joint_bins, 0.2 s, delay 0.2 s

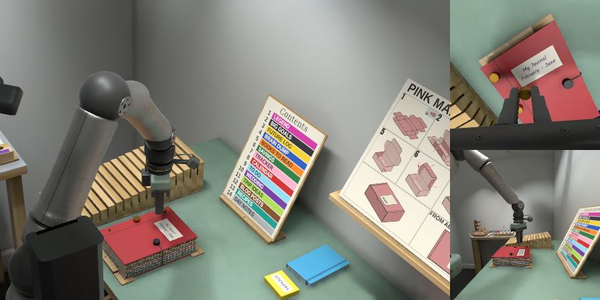R joints 81 24 22 116 -13 43 -116, 243 -401 114, 0 0 -100, -90 44 0, 17. Torso joints 493. Camera -1069 356 1282, 68 -49 -54, -56 -83 6

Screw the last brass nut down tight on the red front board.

134 122 149 143 123 123 74 23 128
